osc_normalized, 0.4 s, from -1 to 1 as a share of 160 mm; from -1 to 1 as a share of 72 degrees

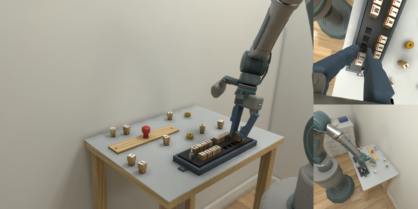R 387 -244 55, 5 22 -97, 99 -10 3, 19. Camera -35 643 494, 63 -70 -34, -74 -67 2

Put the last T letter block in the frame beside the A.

[-0.002, 0.002, -0.037, 0.000, 0.000, 0.000, 1.00]
